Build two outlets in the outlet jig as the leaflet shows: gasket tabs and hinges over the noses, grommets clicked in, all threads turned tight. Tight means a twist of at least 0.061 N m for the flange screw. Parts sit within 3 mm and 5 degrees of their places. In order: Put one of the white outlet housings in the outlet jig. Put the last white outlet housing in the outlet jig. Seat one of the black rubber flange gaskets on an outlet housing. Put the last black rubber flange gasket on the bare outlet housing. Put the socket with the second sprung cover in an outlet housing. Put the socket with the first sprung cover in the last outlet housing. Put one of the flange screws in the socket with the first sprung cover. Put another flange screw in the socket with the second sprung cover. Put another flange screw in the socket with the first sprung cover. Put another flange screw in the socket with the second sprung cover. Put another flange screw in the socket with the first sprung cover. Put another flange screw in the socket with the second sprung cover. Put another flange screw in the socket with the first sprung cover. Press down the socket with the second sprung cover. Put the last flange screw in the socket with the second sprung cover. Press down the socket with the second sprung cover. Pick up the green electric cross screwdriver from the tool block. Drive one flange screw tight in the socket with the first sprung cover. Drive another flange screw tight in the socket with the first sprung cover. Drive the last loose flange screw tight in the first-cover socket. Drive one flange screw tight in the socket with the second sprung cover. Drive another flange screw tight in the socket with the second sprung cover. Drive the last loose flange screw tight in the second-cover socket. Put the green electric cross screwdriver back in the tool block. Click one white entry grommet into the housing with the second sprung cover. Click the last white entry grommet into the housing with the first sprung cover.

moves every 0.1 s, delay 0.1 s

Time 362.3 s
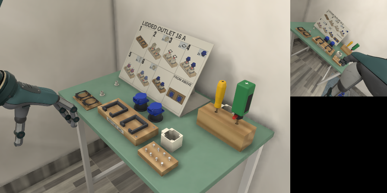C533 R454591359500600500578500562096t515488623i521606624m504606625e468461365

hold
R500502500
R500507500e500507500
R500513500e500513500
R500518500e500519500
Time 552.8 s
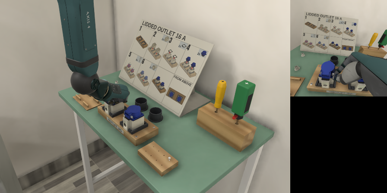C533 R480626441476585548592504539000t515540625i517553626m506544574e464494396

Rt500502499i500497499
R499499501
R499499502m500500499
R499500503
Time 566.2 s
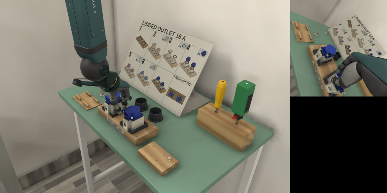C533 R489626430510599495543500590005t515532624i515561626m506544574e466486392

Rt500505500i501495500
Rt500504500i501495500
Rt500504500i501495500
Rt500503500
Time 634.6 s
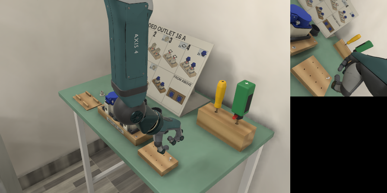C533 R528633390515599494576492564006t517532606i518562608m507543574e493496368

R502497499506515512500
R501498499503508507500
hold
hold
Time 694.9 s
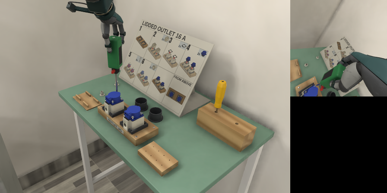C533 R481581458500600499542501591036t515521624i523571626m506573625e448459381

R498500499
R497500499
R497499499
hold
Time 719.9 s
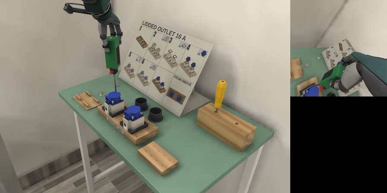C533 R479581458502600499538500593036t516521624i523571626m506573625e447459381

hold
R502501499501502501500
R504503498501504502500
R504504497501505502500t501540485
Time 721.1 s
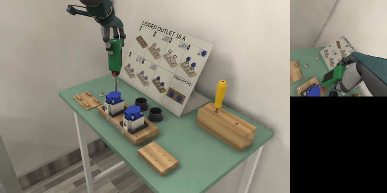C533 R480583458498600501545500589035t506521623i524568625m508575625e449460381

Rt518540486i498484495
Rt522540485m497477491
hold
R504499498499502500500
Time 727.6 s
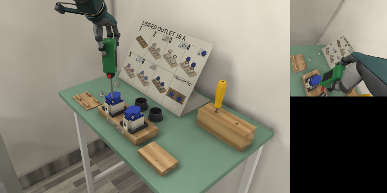C533 R478578444503600499542500591037t512520624i525569625m508575625e446452372

hold
hold
hold
R501500500t507539485i497481494
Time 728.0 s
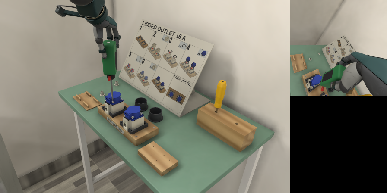C533 R478579444503600499542500591037t512520624i525569625m508575625e446453374

R501502501499499500500
R501504502
R500505501
R500507499
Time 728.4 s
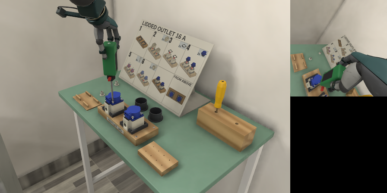C533 R478580445503600498541500591037t513520624i524570625m508575625e447454375

R500508499
R500509499500500500500
hold
R499509499
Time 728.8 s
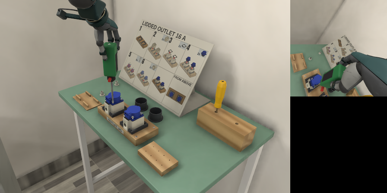C533 R478581445503600499541499591037t513520624i524570625m508575625e447455376

hold
hold
hold
R500509499
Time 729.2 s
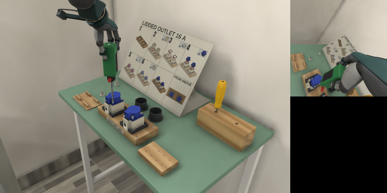C533 R478582445503600499541500591037t513520624i524569625m508575625e447455376

hold
hold
R500508498500501501500
R501508498500502501500
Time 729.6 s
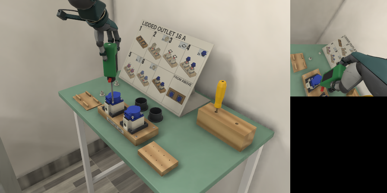C533 R478582445503600499541500591037t513520624i524569625m508575625e447455376

R501508498
R501508498500501501500
hold
R501508498500501501500
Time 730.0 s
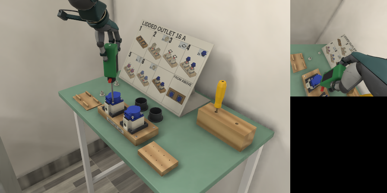C533 R479582445502600500543500590037t513520624i524569625m508575625e448455376

R501508498500502501500
hold
R500507499500501501500
R500503499
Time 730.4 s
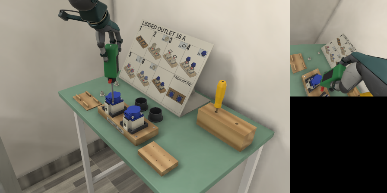C533 R479582445501600500544499590037t513520624i524569625m508575625e448455376

R500500499
R500500499
R500500499
hold
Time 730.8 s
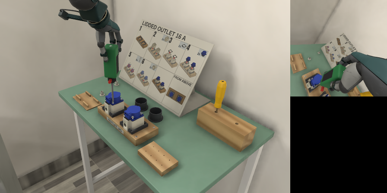C533 R479582444501600500545500589037t513520624i524569625m508575625e448455375

hold
Rm498480493
hold
R500501500
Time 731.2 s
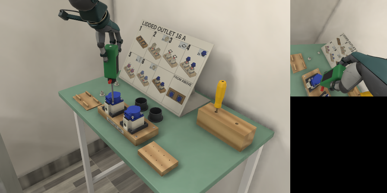C533 R479582444501600500545500589037t513520624i524570625m508575625e448455375

R500504500
R500506500
hold
R500503499
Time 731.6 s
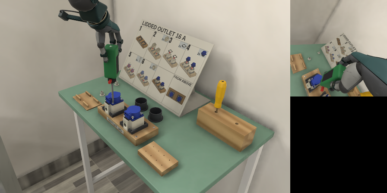C533 R479583444501600500545500589037t513520624i524569625m507575625e448455376

R500500499
R500499500
R501499500
hold
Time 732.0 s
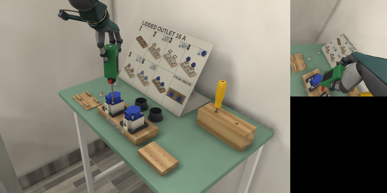C533 R479582444501600500545500589037t512520624i524569625m507575625e448455375

hold
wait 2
R502500499
hold
hold
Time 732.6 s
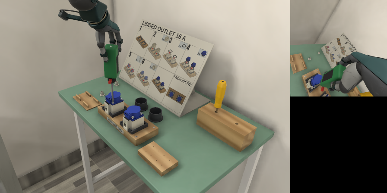C533 R479583444501600500545500589037t512520624i524569625m507575625e448455376

hold
hold
R501503499
R501506499
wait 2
R501502499
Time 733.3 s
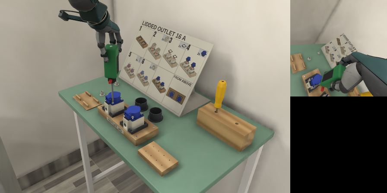C533 R479583444501600500545499589037t512520624i524569625m507575625e448455376

R501499499
R501499499
Rt509540486m498479493
hold
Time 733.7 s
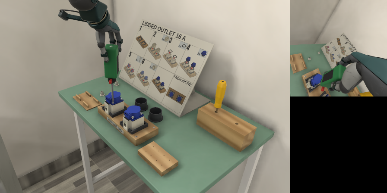C533 R479582444501600500545500589037t510520624i524569625m507576625e448455375

hold
hold
R502503499
R502506499
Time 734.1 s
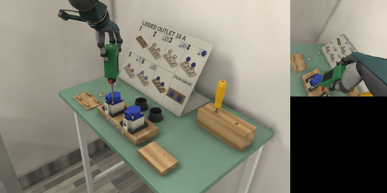C533 R479583444501600500545500589037t511520624i524569625m507575625e448455375

hold
Rt510540485
R501502499
R501499499
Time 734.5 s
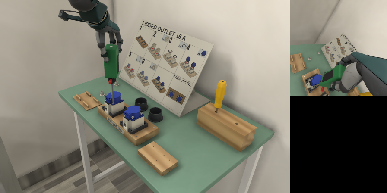C533 R479583444501600500545500589037t511520624i524569625m507575625e448455376

hold
hold
R502500499500501500500
hold
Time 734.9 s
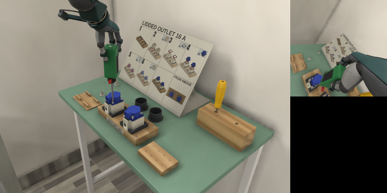C533 R479582444501600500545500589037t512520624i524569625m507575625e448455376

hold
R502503499
R502506499
hold
hold
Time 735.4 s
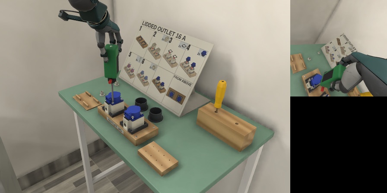C533 R479583444501600500545499589037t512520624i524569625m507575625e448455376

R501503499
R501500499
R501499499
hold
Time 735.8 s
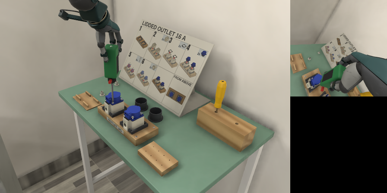C533 R479582445501600500545500589037t512520624i524569625m507575625e448455376

hold
R501503499
R501506499
hold
hold
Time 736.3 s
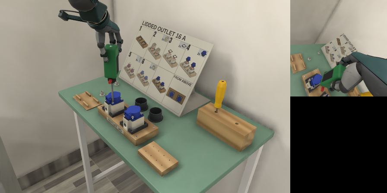C533 R479583444501600500545499589037t512520624i524569625m507575625e448455376

R501502499
R501499499
hold
Rt515540486m498477492
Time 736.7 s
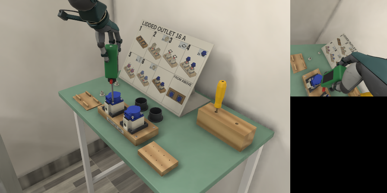C533 R479583445501600500544500590037t505521623i525568625m508577626e448455376

Rt519540486i497484495
R505499497t521540485
R505500497t517531492i497488496m497482494
R503500498499499499500t506511499i499496499m499494499
R501500499498497498500t500499500i500501500m500501500
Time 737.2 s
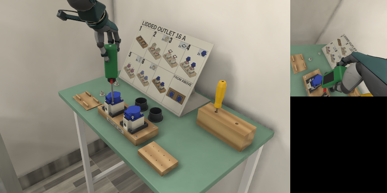C533 R478583445501600500544499590036t503521623i524567625m509577625e447455376

R502500499499498499500t500497500i501503500m500503500
Rt501496500i501505500m500505500
Rt502497500
hold
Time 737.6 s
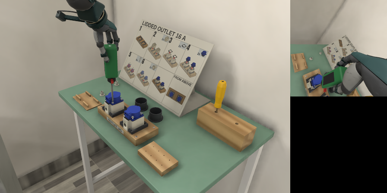C533 R477583445503600499540500592043t501517623i525570625m509580626e447455376

Ri500501500
R501500500500500500500t513503502i499503501m497494500
hold
Rt510502501i499501500m498499499
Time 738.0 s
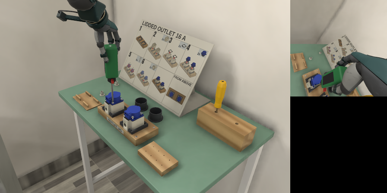C533 R478582445503600499541500591047t508515624i525574625m508580626e447455376

Rt502509499i499496499m499498499
R499500500t498516498i499492499m500496499
Rt498522495i499489498m500492498
R500500500t499520496i499488498m501492498
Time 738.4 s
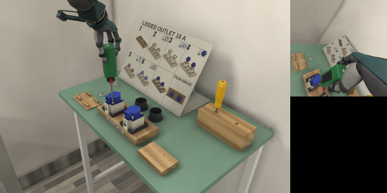C533 R478582445503600499541500591044t510518624i524575625m506579625e447455376

Rt500516497i499489499
Rt501510498i498492499m501494499
Rt502509499i498492499m500495499
hold
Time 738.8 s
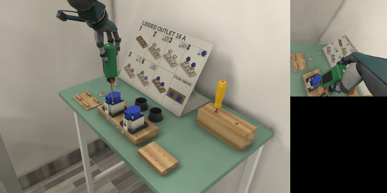C533 R478582445503600499541500591043t508519623i525574626m507579625e447455376

Ri499493499
hold
hold
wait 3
R499500500499498499500
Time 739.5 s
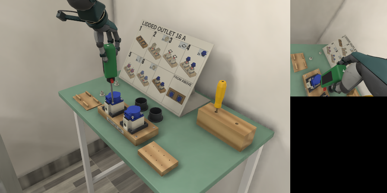C533 R478582445503600499541500591043t508518624i525574626m507579625e447455376

R498500501499497499500
R497500501499497499500
R497500501499497499500
R498499501499497499500
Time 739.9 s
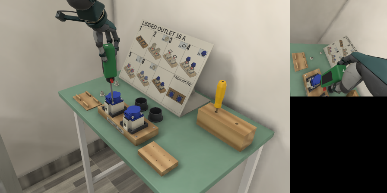C533 R477583445505600498538500593043t508518624i525574626m507579625e447455376

R498498501500498499500
R499498501500499499500
R500497500
R502496499501502501500
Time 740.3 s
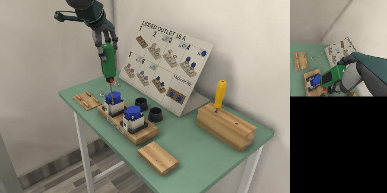C533 R476582446506600497535500594043t508518624i525574626m507579625e446455376

R503495498501504502500
hold
hold
R501498500
